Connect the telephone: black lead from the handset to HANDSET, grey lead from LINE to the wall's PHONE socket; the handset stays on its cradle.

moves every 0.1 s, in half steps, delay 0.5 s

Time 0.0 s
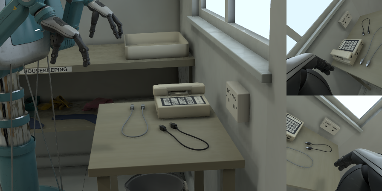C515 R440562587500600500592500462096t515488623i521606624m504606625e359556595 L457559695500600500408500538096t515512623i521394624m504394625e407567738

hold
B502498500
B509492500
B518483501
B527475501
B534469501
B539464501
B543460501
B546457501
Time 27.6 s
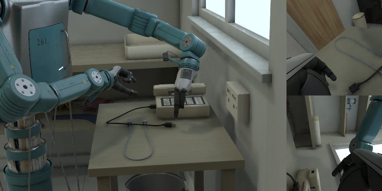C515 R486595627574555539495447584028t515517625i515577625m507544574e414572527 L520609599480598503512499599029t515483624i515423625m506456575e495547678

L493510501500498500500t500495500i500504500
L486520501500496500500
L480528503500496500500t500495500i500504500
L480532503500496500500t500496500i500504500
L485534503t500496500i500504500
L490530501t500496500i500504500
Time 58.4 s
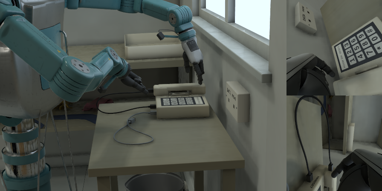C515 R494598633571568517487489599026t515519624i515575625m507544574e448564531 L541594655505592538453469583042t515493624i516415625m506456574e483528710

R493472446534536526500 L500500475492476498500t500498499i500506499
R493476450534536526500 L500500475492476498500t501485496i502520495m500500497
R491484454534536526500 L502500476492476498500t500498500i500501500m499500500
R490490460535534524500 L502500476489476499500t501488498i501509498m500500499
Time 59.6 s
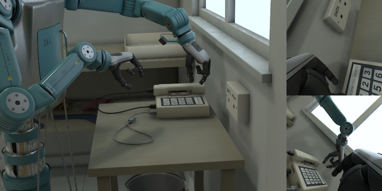C515 R487583602543584533571446545028t515517624i515577625m507544574e411579517 L541594638493598518415484550014t515474624i515433625m506456574e485532702

R485546498534536526500e430526560 L500500475492476498500
R483550502534536526500e432522565 L502500476492474498500
R483556506534536526500 L500500475491474500500
R483564509532534525500 L500500475491476500500
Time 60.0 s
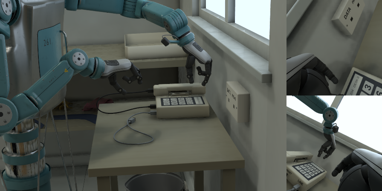C515 R484589598537582544588455511028t515517624i515577625m507544574e398585525 L542594633491599510407488534016t515475624i515432626m506456574e486532699

R482566515532534525500 L501500478492478498500
R481564517529532523500e454500562 L500500479492478498500
R488550514523524517500e476498530 L500500484494482499500
R492534510515514510500e492498510 L501500489497488498500
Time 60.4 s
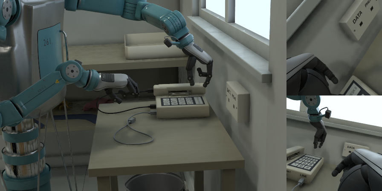C515 R481599599534576555594474477028t515517624i515577625m507544574e383590538 L542594627491600502402491517016t515475624i515432626m506456574e487534694

R497518505507508504500e497500501 L501500494
hold
hold
hold
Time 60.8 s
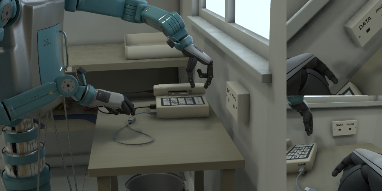C515 R477612602535570563589497454028t515517624i515577625m507544574e374590550 L542594622492600495400492502016t515475624i515432626m506456574e488536690

hold
hold
R501500498
hold
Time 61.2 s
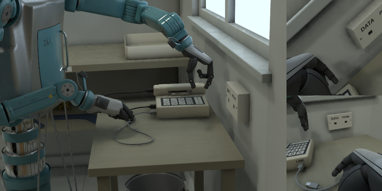C515 R477614603536568564587499451028t515517624i515577625m507544574e373590550 L542594622493600495400493499016t515475624i515432626m506456574e488536690

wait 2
R509500512498500503500t500506500i500494500e521504500
R520500525494498506500t500510500i500490500e543510501
R532500536492498507500t501510499i501490499e566514505
R539500545489498508500t500500501i500499500e583514507
R546500549483500509500t500502500i500498500e593510522
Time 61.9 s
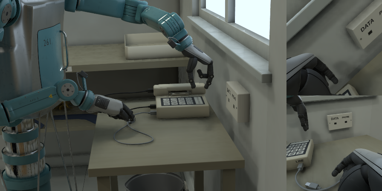C515 R477614603536568563587499451028t515517624i515577625m507544574e374590550 L542594622493600495400493500016t515475624i515432626m506456574e488536690

R550502551483500511500t500511498i501487497m500500499e588506544
R541504541485500510500t500502500i500499500m500500501
R530510528490500506500t500507498i500493498m499500500
R516516516495500502500t500496501i499506501m500500501
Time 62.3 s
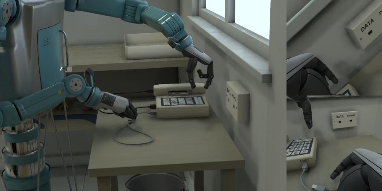C515 R483614610532573560588501452015t516526624i516567625m507544574e387593551 L542594622493600495400493499016t515475624i515432626m506456574e488536690

R506520506
R501518503
R497514501i500502501
R490508506
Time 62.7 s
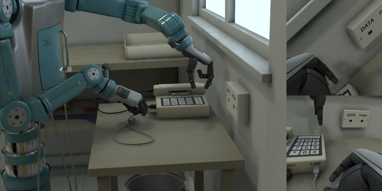C515 R491616618527581551587501451008t515530624i516563624m506544574e401594560 L542594622493600495400493499016t515475624i515432626m506456574e488536690

R480504507
R472504505503500499500t499499500
R469506499506500497500i499499500
R471506486512500495500
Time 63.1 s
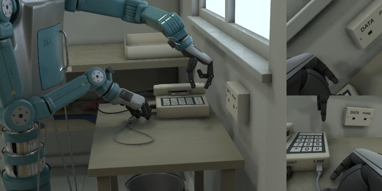C515 R492619619528582551587501451012t516528624i515566625m507544574e401593561 L542594622493600495400493500016t515475624i515432626m506456574e488536690

R473506474515498494500t499498501i499499500
R477506467516500493500e465496448
R480506466516500493500t499498501e465494451
R483506472515500494500e470494463
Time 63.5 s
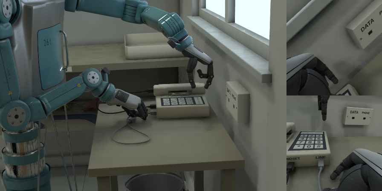C515 R488619620529580553587500451012t516528624i516567626m507544574e396594560 L542594622493600495400493500016t515475624i515432626m506456574e488536690

R487504479509500496500t498498500
R493504487505500498500
hold
R499502497500500500500
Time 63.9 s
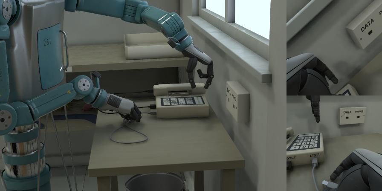C515 R483620615533572561588501452012t516528625i515566626m507544574e389593551 L542594622493600495400493500016t515475624i515432626m506456574e488536690

hold
R498502499t499503500i500497500
R498504503500504500500t499506500i500495500
R497506505500508500500i501494500
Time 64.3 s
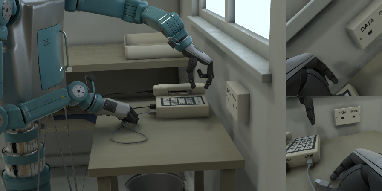C515 R482620612535568565588501452013t515527625i515565626m507544574e386592548 L542594622493600495400493500016t515475624i515432626m506456574e488536690

R498506508497508501500t500506500i501494500
R498508508497506501500t499506500i500494500
Rt499505500i500494500
R500508504500502500500t499504499i501495499
R501508503499502502500t500510497i502488497m500500498
Rt500516495i503483494m500500497
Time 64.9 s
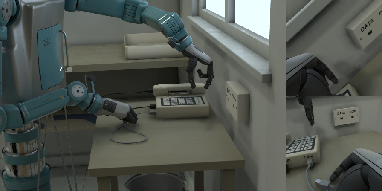C515 R482620613537568563586500449006t516532625i516561626m507544574e384593551 L542594622493600495400493500016t515475624i515432626m506456574e488536690

Rt500517495m500500497
R499506502i502483494m500500497
R501498503m500500497
R503486499502502501500m500500497 L501500498499498502500
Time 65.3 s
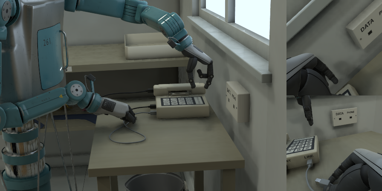C515 R482620613539568562585500447002t517534625i516558627m507544574e383593553 L542594621493600495400493500016t515475624i515432626m506456574e488536690

R513472489509506505500 L498498495497494501500
R527462476517508510500t500513496i502487495m500500497e534502476 L497496489496490500500
R544466463528514516500t500509497i502490497m500500497e555500459 L498496483496484500500
R556474449537520520500m500500497e556500465 L499496477494480499500
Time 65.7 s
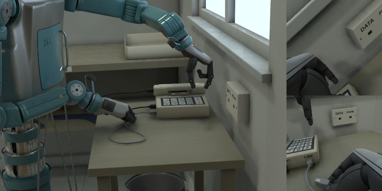C515 R482620613539568562585500447000t517535625i516558627m507544570e383593554 L542594622493600495400493500016t515475624i515432626m506456574e488536690

R563478444542522523500m500501498e551498478 L499494472492476498500
R564480442544522524500t500510497e550496484 L501494473492474498500
R566480443544524524500e553494484 L502494471492476498500
R566482443543524526500t500511497i501488496e557492479 L504494472491476500500
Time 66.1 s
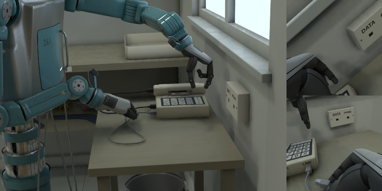C515 R485614610538565566582509443001t516535625i516558626m507544567e389593549 L542594620493599492400493494016t515475624i515432626m506456574e488537688

R565482445543524526500t501512497i502487496m500500499e558486473 L506494473489474499500
R565480445544524524500t501514496i502486495e556484478 L508494473490474497500
R566480447544524524500t502515495i503484494e554486489 L509494471492476498500
R566482447544522524500t502516495i503483494m500500499e556486494 L511492472492476498500
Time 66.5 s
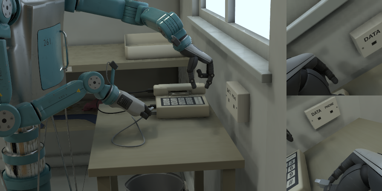C515 R499609599540549577567541439001t515535625i516558627m507545565e400592545 L542592614496599485403493477016t515475624i515432626m506456574e488537681

R565482449544522524500t502517495e558478482 L513492473492474498500
R565482449544524524500i502483494e559472480 L513494473491474500500
R566480447543524526500 L514494471491476500500
R566482452543524526500e559470492 L517494473492476498500
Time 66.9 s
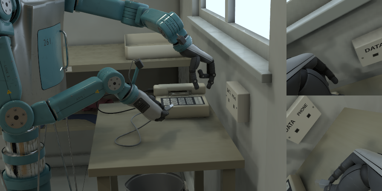C515 R513604587547531583546571447001t515535625i516557627m507545564e412589541 L543591608501598478409492460016t515475624i515432626m506456574e488538673

R565482456542522523500e558466486 L519494474492476498500
R563486457538522521500e558462491 L518494476492478498500
R558494466528516516500e553462495 L512494482495484497500
R550504480517510511500e546464496 L509496489497488498500e495488476
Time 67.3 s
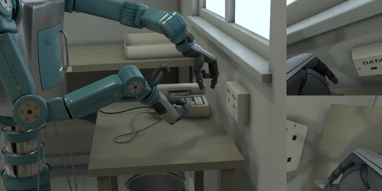C515 R528599576557514581524592468001t515536625i517558627m507545563e425584538 L546589602506596473418489444016t515475624i515432626m506456574e487538664

R534510492508506507500e533474498 L506500494e500486488
R522508498t502514495i502484494 L504498497e502488497
R509506500t502510497i502488497 Le500496500
Rt502509497i502490497
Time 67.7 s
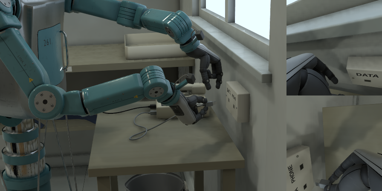C515 R542595566568501573504600495001t515535625i516558627m507545563e437576536 L550588596512594469428486432016t515475624i515432626m506456574e485536654

Rm500500501
Rm500500502
hold
hold
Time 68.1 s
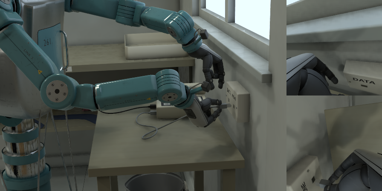C515 R549597565570499571500600501001t515535625i516558627m507545563e442572536 L551588595514594468430486430016t515475624i515432626m506456574e485534652

hold
R503500499501498507500
R504500497502496513500
R503500499501496510500
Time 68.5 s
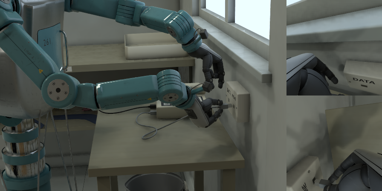C515 R549597565570500571500600500001t516535625i516558627m507545565e442572536 L551588595513594468430486430016t515475624i515432626m506456574e485534652

R501500498
R503500499
R505498498
R509500500
R509500500
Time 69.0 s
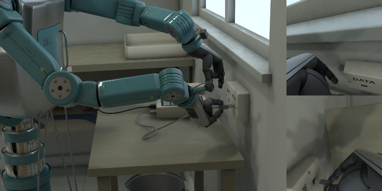C515 R550597564569503572495600501001t516535625i516558627m507545565e445570536 L551588595513594468430486430016t515475624i515432626m506456574e485534652

R508500502
R508500502
hold
Rt502511497i501488496
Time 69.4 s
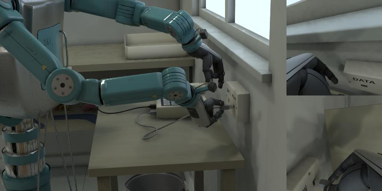C515 R550597564569503573494600501001t516535625i516558627m507545565e446569537 L551588595513594468430486430016t515475624i515432626m506456574e485534652

Rt502512497i501487496m500500499
Rt502513496i502486495
Rt503515496i503484495m500500498
Rt503516495i503483494
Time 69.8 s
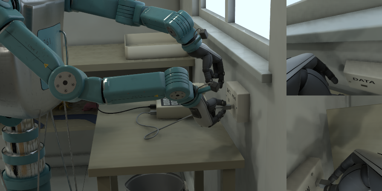C515 R552597564569503573494600501001t515535625i516558627m507545565e447567537 L551588595513594468430486430016t515475624i515432626m506456574e485534652

Rt503517495i503483494
hold
hold
hold
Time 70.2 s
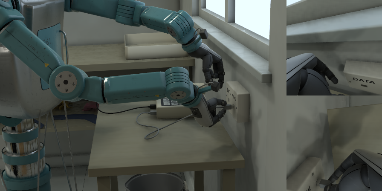C515 R552597564569503573494600501001t515535625i516558627m507545564e448567537 L551588595513594468430486430016t515475624i515432626m506456574e485534652

R504500500
R509498500t505526489i505473487m500500501
R516494500501500503500t506539480i508461477
R522490501501500507500t507543476i509458473
R528488504501500507500
R528486507500500504500m500500499
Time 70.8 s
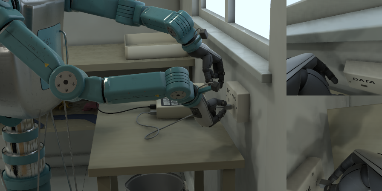C515 R552597564569503573494600501001t515536625i516558627m507545563e448567537 L551588595513594468430486430016t515475624i515432626m506456574e485534652

R525482505499502502500t508541477
R526482503
R524486502501502498500
R520492502t511536479
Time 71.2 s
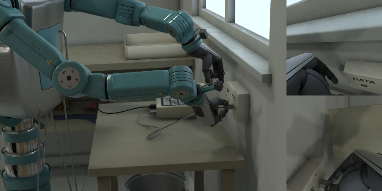C515 R554597564568506573490600501000t514537625i516558626m507545564e452562539 L551587595514594468430486430016t515475624i515432626m506456574e485534652

R517496503
R515498506
R509500505499502493500
R502502505500502491500
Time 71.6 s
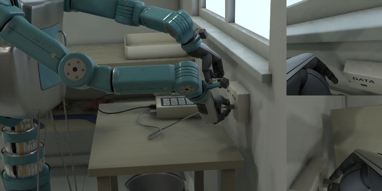C515 R556596564568509573487599501000t509542622i515562627m507545563e455559539 L551587595514594468430486430016t515475624i515432626m506456574e485534652

hold
hold
R507500504499500497500
hold
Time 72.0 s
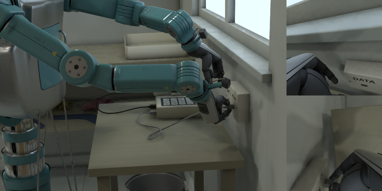C515 R556596564568508573487599501000t508542622i515562627m507545563e454560539 L551587595514594468430486430016t515475624i515432626m506456574e485534652

hold
R503500502t507528486i507462482
R501500498t502510496i502486496
R501500498t500499500i500501500
R499500497t500499500i500501500
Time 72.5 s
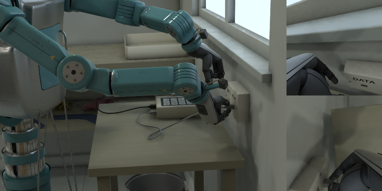C515 R556596564568506573490599501000t510542623i515562627m507545563e453561539 L551587595514594468430486430016t515475624i515432626m506456574e485534652

R494500494t501499500i500502500
R487498490t501498500
R475494484t501494500i499503499m500500502
R468488480t503488501i500506498
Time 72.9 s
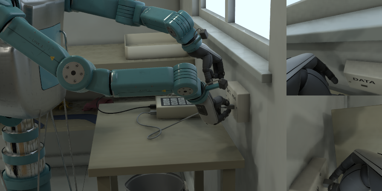C515 R556596564568506573490600501000t509540623i515563627m507545563e453562539 L551588595513594468430486430016t515475624i515432626m506456574e485534652

R469474483t504488501i500505497m500499507
R476462489i500503499m499499504
R485462494i500499500m499499507
R492470498t502498500m499500505
